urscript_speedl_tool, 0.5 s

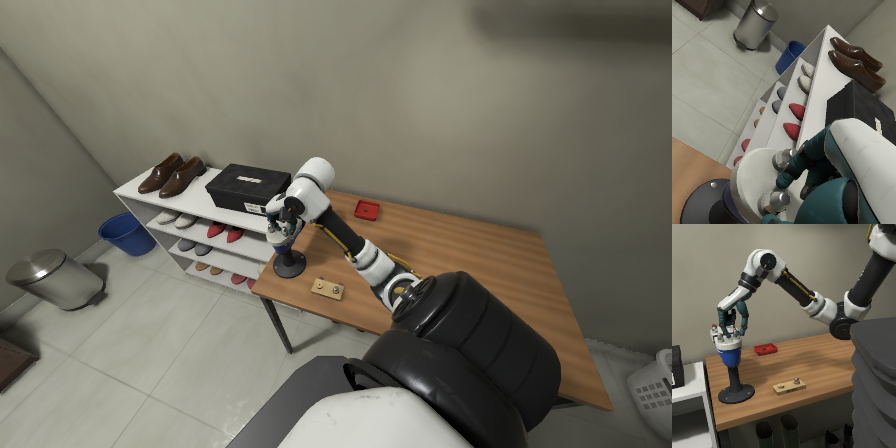R -144 477 439, 1 100 1, -93 0 38, 13, tips 15 27 124, 15 67 125, 7 44 72, -10 41 63, -22 40 57. Base. Head -47 45. Camera 687, 1 72 70, 100 -1 0

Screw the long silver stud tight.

speedl(in_tool([0.000, 0.002, 0.000, 0.01, 0.01, -1.08]), a=5)
rq_move(241)
set_thumb([0.000, 0.010, 0.002])
set_index([0.000, -0.011, 0.001])
set_middle([0.002, -0.001, 0.004])
set_ring([0.001, -0.002, 0.004])
set_little([0.002, -0.002, 0.003])
set_base([0.000, 0.000, 0.000])
set_head([0.00, 0.00])
